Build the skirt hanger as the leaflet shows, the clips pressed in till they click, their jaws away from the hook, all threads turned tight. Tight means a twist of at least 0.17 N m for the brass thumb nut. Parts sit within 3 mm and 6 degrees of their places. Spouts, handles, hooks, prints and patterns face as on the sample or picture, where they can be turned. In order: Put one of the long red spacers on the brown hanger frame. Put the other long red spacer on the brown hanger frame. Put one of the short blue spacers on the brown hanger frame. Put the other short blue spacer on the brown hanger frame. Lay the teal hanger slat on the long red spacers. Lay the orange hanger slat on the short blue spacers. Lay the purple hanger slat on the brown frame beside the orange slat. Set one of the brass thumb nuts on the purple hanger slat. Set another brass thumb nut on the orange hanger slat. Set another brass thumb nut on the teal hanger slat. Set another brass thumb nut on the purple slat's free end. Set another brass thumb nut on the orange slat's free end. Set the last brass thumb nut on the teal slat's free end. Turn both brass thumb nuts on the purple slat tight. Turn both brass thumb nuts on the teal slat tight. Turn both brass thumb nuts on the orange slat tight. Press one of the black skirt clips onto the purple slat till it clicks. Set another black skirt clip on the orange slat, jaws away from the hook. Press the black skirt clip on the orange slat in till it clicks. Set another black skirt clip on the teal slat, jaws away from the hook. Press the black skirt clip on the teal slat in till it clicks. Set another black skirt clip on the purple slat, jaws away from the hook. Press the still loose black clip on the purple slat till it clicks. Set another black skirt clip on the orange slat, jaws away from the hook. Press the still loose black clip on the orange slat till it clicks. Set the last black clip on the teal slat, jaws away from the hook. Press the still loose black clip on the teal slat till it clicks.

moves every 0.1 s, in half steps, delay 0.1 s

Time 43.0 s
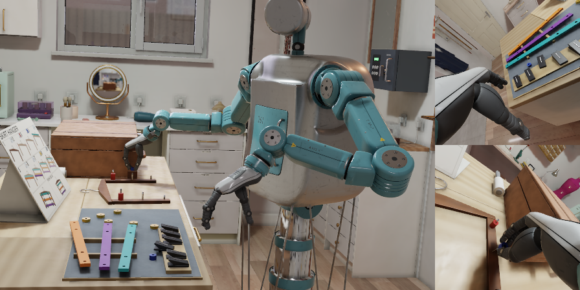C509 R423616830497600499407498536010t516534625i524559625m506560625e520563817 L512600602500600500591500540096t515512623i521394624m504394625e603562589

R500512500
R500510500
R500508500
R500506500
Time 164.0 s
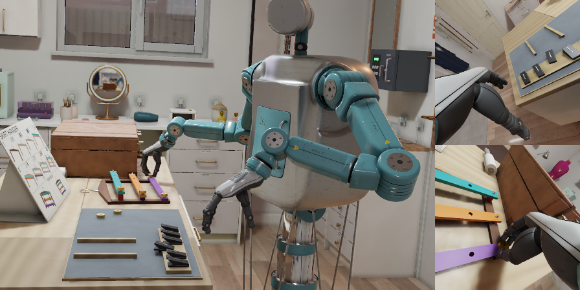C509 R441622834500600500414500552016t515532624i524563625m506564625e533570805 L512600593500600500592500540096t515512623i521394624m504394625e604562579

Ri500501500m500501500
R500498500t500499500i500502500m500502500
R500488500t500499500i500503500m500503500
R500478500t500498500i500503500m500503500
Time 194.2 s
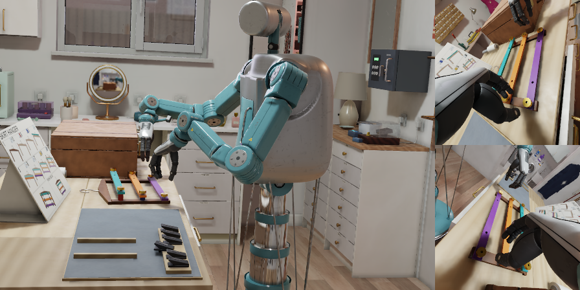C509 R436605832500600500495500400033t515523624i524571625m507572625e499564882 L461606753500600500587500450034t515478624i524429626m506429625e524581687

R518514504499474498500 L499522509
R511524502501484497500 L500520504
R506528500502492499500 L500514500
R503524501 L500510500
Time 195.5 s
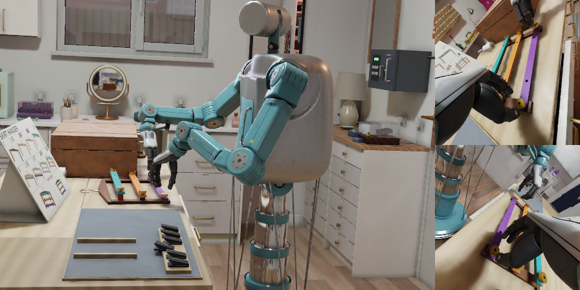C509 R440615834500600500515500401033t515523624i524571625m507572625e499566880 L460615756500600500586500449034t515478624i524429626m506429625e526583689

R503526501 L501526504
R501524502 L501524502
R500522500 L500522500
R500518500 L500518500
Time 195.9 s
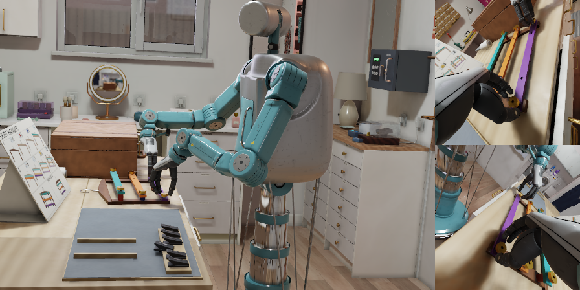C509 R441621834500600501515501401033t515523624i524571625m507572625e500567879 L460621756500600500586500449034t515478624i524429626m506429625e528584690

R500514500 L500514500
R500510500 L500510500
hold
R500506500500500500500
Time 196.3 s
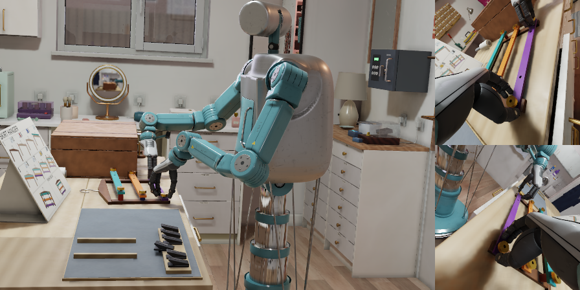C509 R441623834500600500515500401033t515523624i524571625m507571625e500568878 L460623757499600501586501449033t515478624i523430625m506429625e529584690

Rm499501500 Li501498500
Ri499501500
R499502503 L501504497
R499496503 L502496499
R498492501i500502501 L502492499499498498500i500498501
L500492500500492500500
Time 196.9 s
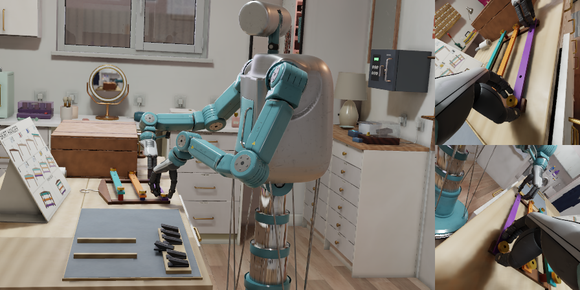C509 R441623834500600500515500401033t515523624i523571625m506572625e500568878 L460622756500600500586500449034t515478624i524429625m506429625e529584690

R500494500i501500500m501500500 L500496500500480500500i500501500
L500498500500462500500
L501498502500442500500
R500502500 L503498501500424500500e522526571
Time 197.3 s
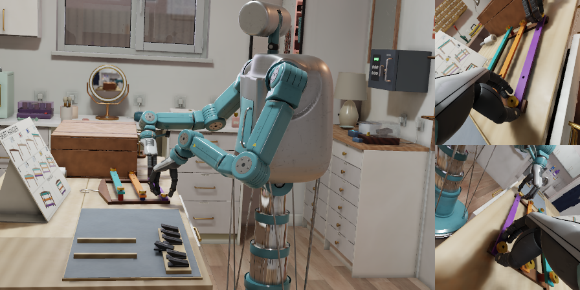C509 R441622834500600500515500401034t515523624i524572625m507572625e500568879 L460621756500600501592500462034t515478624i524428625m506429625e530586693

L503496501498412501500
L500498500498408501500
L501500502498408501500
L503500501498408501500e480494578
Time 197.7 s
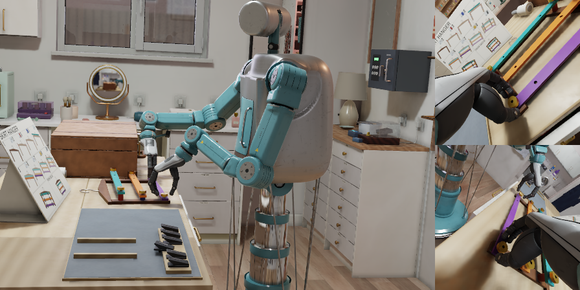C509 R441622834500600500515500401034t514523624i524571625m507572625e500568879 L460621756500600501598499519034t515478624i524429625m506429625e535591710

L503502501498418501500e456484548
L498500501498436501500e452480526
L500500500500460500500e465484515
L500500500500482500500
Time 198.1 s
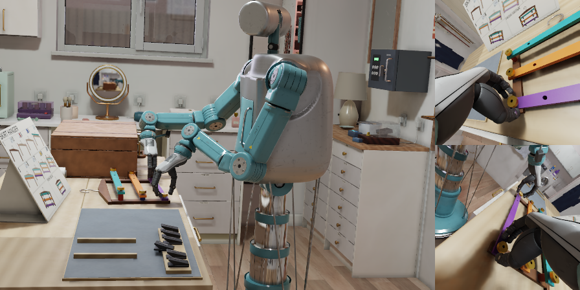C509 R441622834500600500515500401034t514523624i524571625m507572625e500568879 L461622757500600500575500566034t515478624i524429625m506429625e528589722

hold
hold
hold
Rt501505500i500495500m500495500 L500500500500500500500t500495500i500506500m500505500
Rt501510500i500489500m500489500 Lt500490500i500511500m500510500
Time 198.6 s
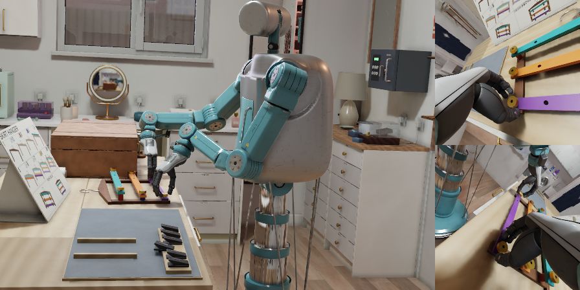C509 R441622834500600500515500401034t514523624i524571625m507572625e500568879 L461622756500600500566500575034t515478624i524429625m506429625e526588723

Rt501503500i499499500m500499500 Lt500498500i499501500m500501500
Rt501508498i499497499m499497499 Lt500492498i499503499m500503499
Rt501514496i499496498m499497498 Lt500502500i500504500m500503500
Rt501517495i499493498m499493497 Li500505500m500504500
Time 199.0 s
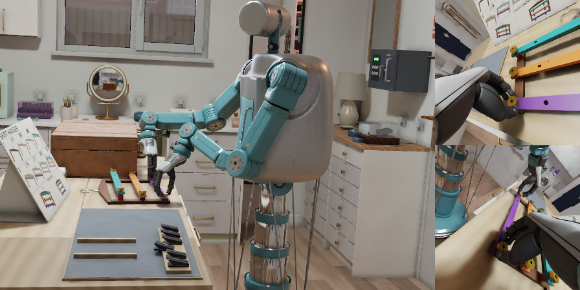C509 R441622834500600500515500401023t515528624i524566625m507566625e500568879 L461622757500600500566500575023t515472624i524434625m506433625e527588723

R502500499m500495498 Li500499500m500503501
Rt501515495i499492498m500495498 Lt500497500i499503499m500501500
Rm500496499 Lt501490498i499506498m500503498
Lt501483495i499510497m500506496
Lt501487496m500505497
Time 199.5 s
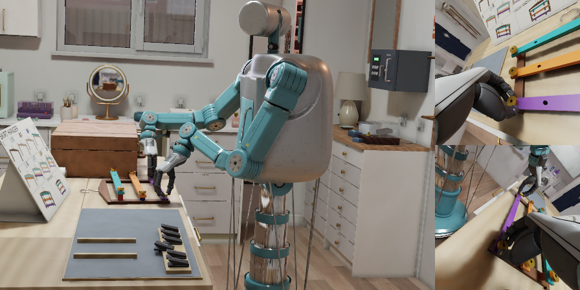C509 R441622834500600500515500401016t515532623i524564625m506562623e500568879 L461622756500600500566500575018t515471624i524437625m506437625e526588723

Lt501490498i499508498m500505499
R499500498500510500500 L500498500500510500500e493500481
R499500498500530500500 L500498500500530500500e487498454
R501500497500558500500 L498500501500558500500
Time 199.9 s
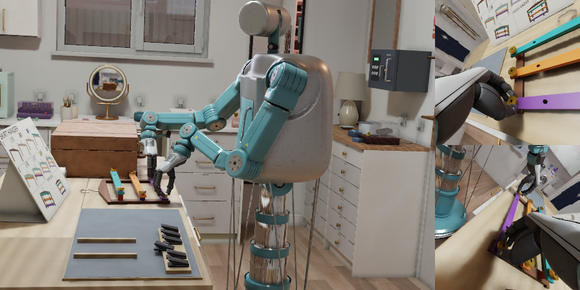C509 R441622834500600500510500401016t515532623i524564625m506562624e501568879 L461622756500600500570500572017t515469624i524437625m506438625e526588722

R502500499500588500500 L498502501500588500500e499494402
R502500499500606500500 L500502500500606500500
R501500497500612500500t504515496 L500502500502612499500t502487496
R501500497498614501500e573536490 L500502500501612497500t503486495i498509497m500505497
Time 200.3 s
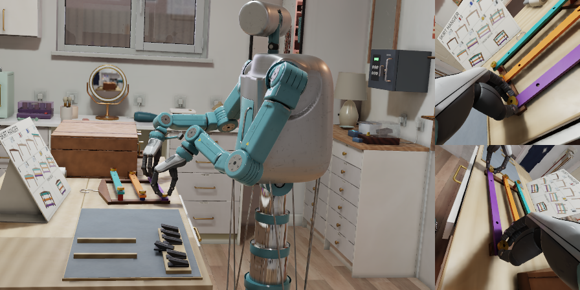C509 R441622835501600501458501409016t513532623i524564625m506562624e513569885 L461622756500600500597500526017t515470624i524438625m506438625e525587703

R500500496499614503500 L500502500501614497500t503484494i498510497m500506497
R499500496499614503500 L500504500502614499500t502487496i498508497m500505498
R499500498501614502500 L503504501502614499500t502489497i499508498m500503499
R499500498501614502500t505515495 L503504501501610497500t502487497m500504499
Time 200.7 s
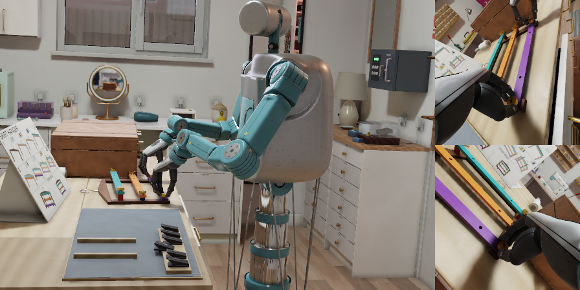C509 R441622834501600500403501476016t514532624i524564625m506562624e526579878 L461622756500600500579500439016t515469624i523438625m506439624e521576683

R497500499501610502500 L500502500501606497500t502485495i499509497m500505498e441442486
R497500499501608502500 L499504498501604497500t502484495i498510497
R499502498500608500500e465524396 L500504500499606498500
R499500498502602499500e445504433 L500502500499602498500m499506498
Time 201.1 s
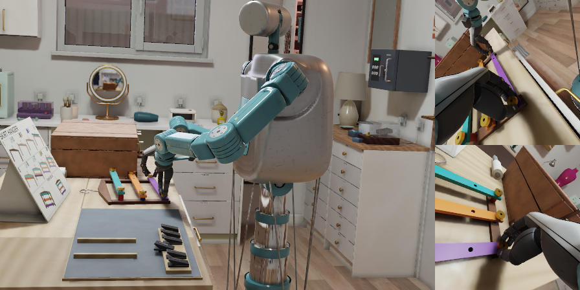C509 R441622834500600499409500543016t515532624i524564625m506562624e528591854 L460621756500600500525500403016t516469624i524437625m507438624e509564678

R498500501502582499500 L500502500501582497500
R498500501502556499500 L502502499501556497500
R500500500502530499500 L502502499499530498500
hold
